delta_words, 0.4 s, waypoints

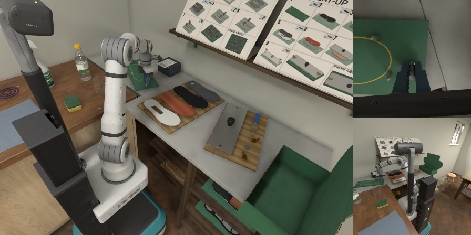R -132 674 1038, 1 100 1, 52 1 -85, 10. Base. Camera 711, 6 68 73, 100 -8 0

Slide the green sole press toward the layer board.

R right 28 near 41 tipnear 1 close 10
